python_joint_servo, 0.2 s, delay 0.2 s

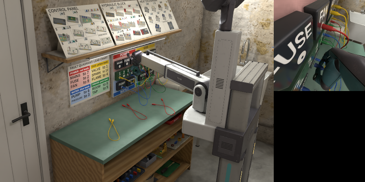R joints 23 93 257 -13 -69 87, 818 -341 223, 44 27 -86, -9 -93 -34, 0, tips 20 35 105, 19 58 104, 7 33 73, -8 29 66, -17 31 59. Torso joints 688. Base. Camera -442 1657 1027, 48 -80 -37, -85 -52 2
arm.servo_j([0.402, 1.625, 0.257, -0.220, -1.208, 1.510])
arm.gripper.move(0.000)
arm.move_thumb(0.020, 0.035, 0.105)
arm.move_index(0.019, 0.058, 0.104)
arm.move_middle(0.007, 0.033, 0.073)
arm.move_ring(-0.008, 0.029, 0.066)
arm.move_little(-0.017, 0.031, 0.059)
torso.move(0.688)
base.move(0.000, 0.000, 0.000)

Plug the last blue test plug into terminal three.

arm.servo_j([0.400, 1.625, 0.261, -0.221, -1.209, 1.512])
arm.gripper.move(0.001)
arm.move_thumb(0.019, 0.037, 0.103)
arm.move_index(0.020, 0.053, 0.102)
arm.move_middle(0.007, 0.034, 0.077)
arm.move_ring(-0.008, 0.029, 0.069)
arm.move_little(-0.016, 0.031, 0.063)
